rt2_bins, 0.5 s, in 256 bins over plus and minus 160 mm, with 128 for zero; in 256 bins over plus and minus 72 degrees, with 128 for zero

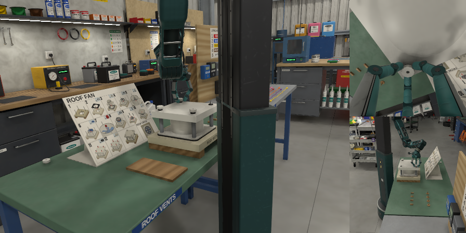R 16 -452 990, 0 0 -100, 99 -16 0, 26, tips 0 -21 152, 18 10 152, -19 11 152. Base. Camera 190 777 1233, -11 -96 -26, -99 13 -6

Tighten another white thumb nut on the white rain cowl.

0 128 128 128 129 128 216 195 128 124 128 132 131 128 125 130 128 128 128 128
